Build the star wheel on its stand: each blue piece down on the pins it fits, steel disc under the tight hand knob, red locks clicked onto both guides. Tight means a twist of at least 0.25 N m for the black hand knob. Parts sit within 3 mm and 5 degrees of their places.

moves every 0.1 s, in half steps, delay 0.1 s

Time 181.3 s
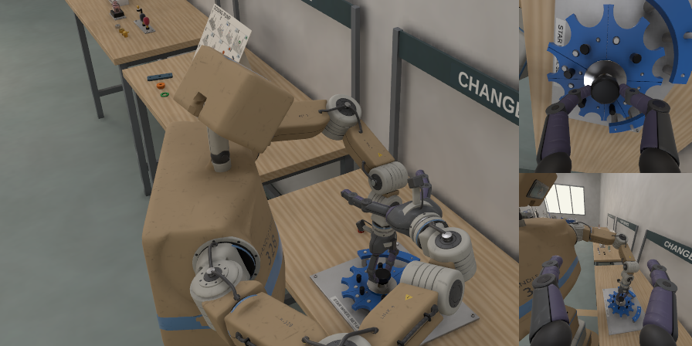C533 R546680511472507596596498529126t500426646i500574647e516684406 L562813599500600500578500562036t500526646i500474646e537710634

L498494499501616498500
L498494499500614500500
L498494499500614500500e506494492
L496494498500614500500e501504498
L496494498500614500500
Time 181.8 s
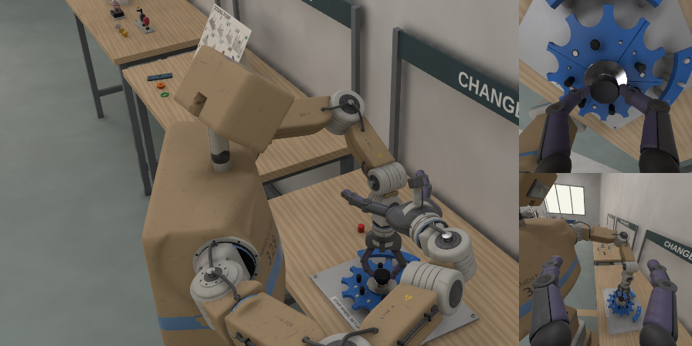C533 R547680511472507596596498529126t500426646i500574647e515684406 L562813599500600500593500464036t500526646i500474646e538706632

L496496498500616500500e502500495
L496494498500618500500e501504498
L496494500500614500500
L496494500500616500500e501502498
L496494500500606500500
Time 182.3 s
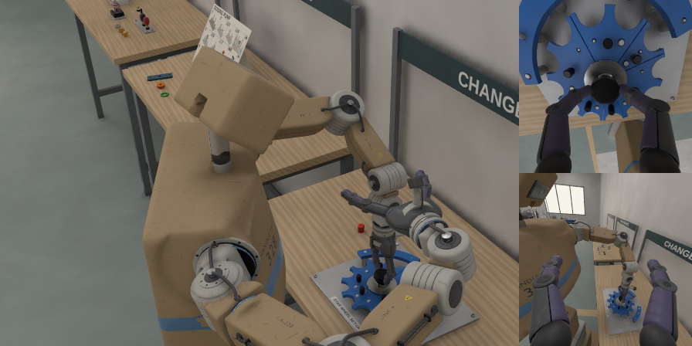C533 R546680511472507596596498529126t500426646i500574647e515684406 L562813599501600500517500401036t500526646i500474646e538706632

L497494501500572500500
hold
hold
hold
L497496501500488500500t500482494i500527490
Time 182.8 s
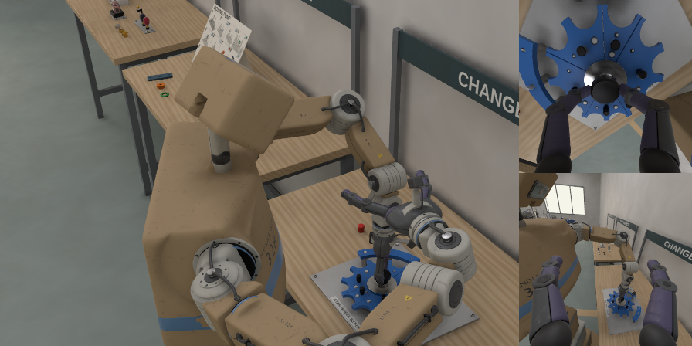C533 R546680511472507596596498529126t500426646i500574647e515684406 L562813599500600500467500406036t500526646i500474646e539706631

L497496501500472500500t500494499i500510498
L497496501500440500500t500501500i500499500
L496496500500410500500t500503500i500497500
L496496500500392500500t500504500i500496500
L497496501500390500500
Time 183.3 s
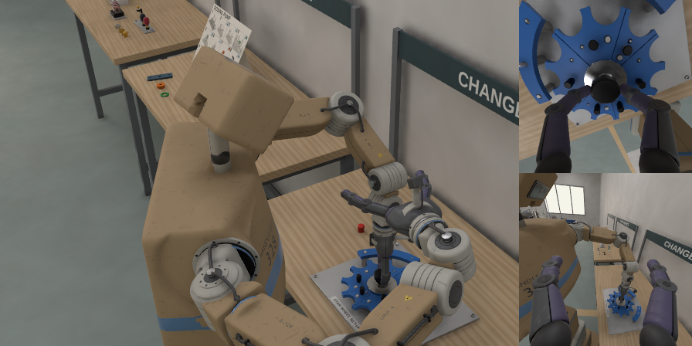C533 R546680511472507596596498529126t500426646i500574647e515684406 L562813599500600500506500400041t500529646i500471647e538708633

L497498501500392500500t500501500
L497500501501392498500
L497498501501392498500t500501500
L497498501500390500500
L497498501500388500500
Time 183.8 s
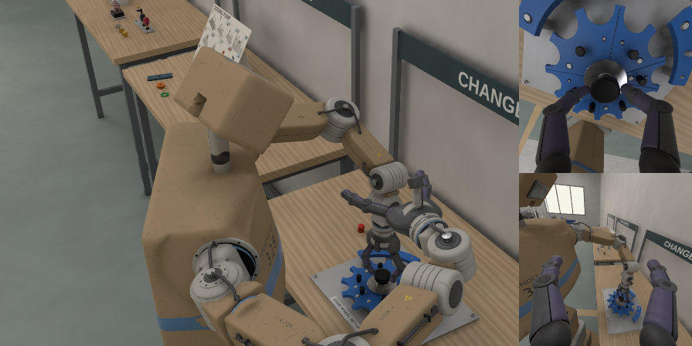C533 R546680511472507596596498529126t500426646i500574647e515684406 L562813599501600500586499448046t500531646i500469647e535713635

L498498499500388500500
L498496499500388500500
L496498500500392500500
L497498501500392500500
L497498501500390500500e496512498
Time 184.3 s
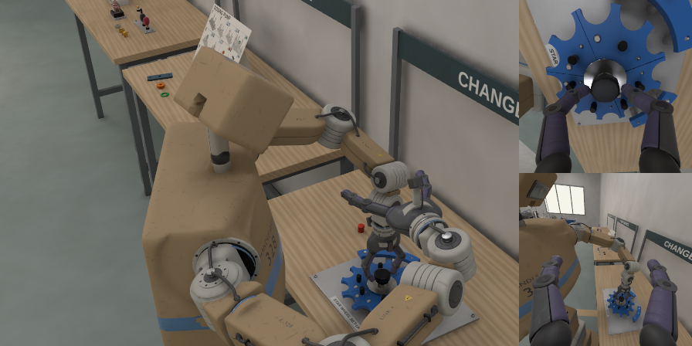C533 R546680511472507596596498529126t500426646i500574647e515684406 L562813599500600500590500543047t500532646i500469647e533719636

L497498501500390500500
L497496501500390500500e502500496
L496496500500390500500
L497496501500390500500e501500498
L496500500500390500500e501502498
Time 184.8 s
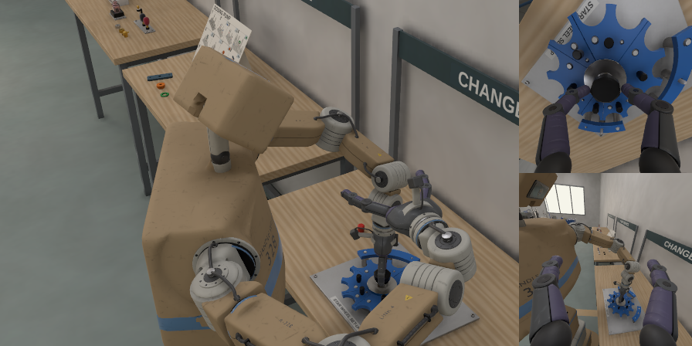C533 R546680511472507596596498529126t500426646i500574647e516684406 L562813599500600500514500599047t500532646i500469647e532721637

L498498499501400498500e502498496
L497498501500434500500
L497496501
hold
hold
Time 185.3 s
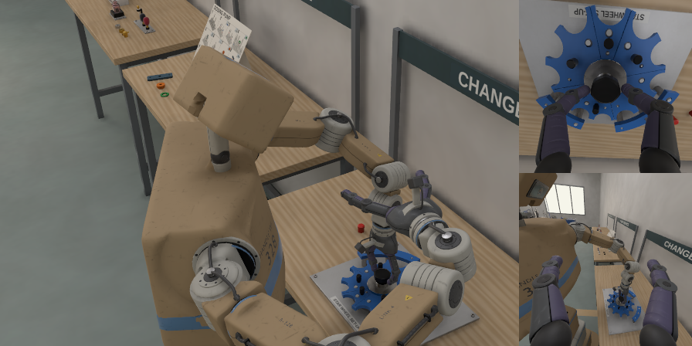C533 R546680511472507596596498529126t500426646i500574647e516684406 L562813599500600500448500585047t500532646i500469647e532721637

hold
hold
L497498501
L498500499
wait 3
L497498501500508500500t500495500i500505500
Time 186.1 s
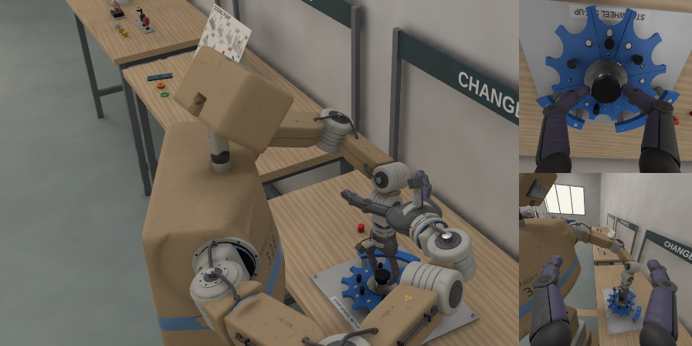C533 R546680511472507596596498529126t500426646i500574647e516684406 L562813598500600500448500586047t500532646i500469647e532721636

L497498501500522500500
L497496501501554498500t500495500i500506500
L497496501501580498500t500501500i500506500
L497498501500594500500t500483494i500525491
L497498501500594500500t500466485i500546475e511480494
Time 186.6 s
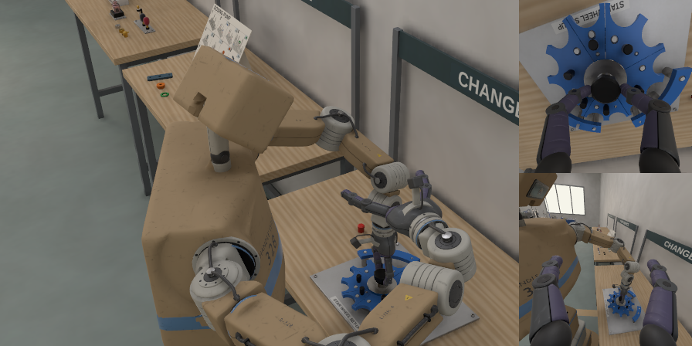C533 R546680511472507596596498529126t500426646i500574647e516684406 L562813599501600500489500599040t500529646i500473647e532720636

L497498501500574500500t500455474i500557457
L497496501500556500500
L497496501500546500500i500557457
L498496499500544500500
L498494499500544500500
